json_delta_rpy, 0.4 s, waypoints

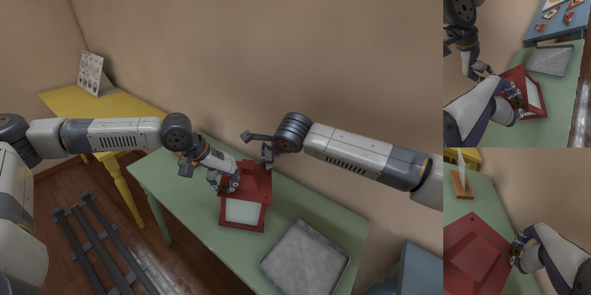R 613 57 969, 0 -1 -100, 95 32 -1, 15, tips 16 32 124, 24 63 124, 7 62 124, -10 40 60, -21 40 54. L 466 159 969, 0 0 -100, -48 88 0, 14, tips 14 -33 123, 24 -63 124, 5 -61 124, -10 -40 60, -21 -40 54. Base. Camera 129 32 1406, 73 28 -62, 36 -93 0

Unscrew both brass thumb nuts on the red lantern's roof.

{"right": {"position": {"x": 1.9, "y": 0.3, "z": 1.0}, "rotation": {"roll": 0.6, "pitch": 0.1, "yaw": 39.8}, "grip": 0.00, "thumb": {"thumb_x": 0.2, "thumb_y": 19.2, "thumb_z": -6.0}, "index": {"index_x": -1.7, "index_y": -6.8, "index_z": -1.8}, "middle": {"middle_x": -0.6, "middle_y": -6.9, "middle_z": -1.9}, "ring": {"ring_x": 0.0, "ring_y": 1.0, "ring_z": -3.0}, "little": {"little_x": 0.1, "little_y": 1.6, "little_z": -2.8}}, "left": {"position": {"x": 0.5, "y": -1.0, "z": 1.0}, "rotation": {"roll": -0.1, "pitch": 0.1, "yaw": 39.7}, "grip": 0.01, "thumb": {"thumb_x": 3.0, "thumb_y": -14.4, "thumb_z": -4.9}, "index": {"index_x": -2.0, "index_y": 7.0, "index_z": -2.0}, "middle": {"middle_x": 1.2, "middle_y": 5.5, "middle_z": -2.9}, "ring": {"ring_x": 0.0, "ring_y": -1.0, "ring_z": -3.9}, "little": {"little_x": -0.3, "little_y": -1.0, "little_z": -2.7}}, "base": {"forward": 0.0, "left": 0.2, "turn_left": 0.0}}
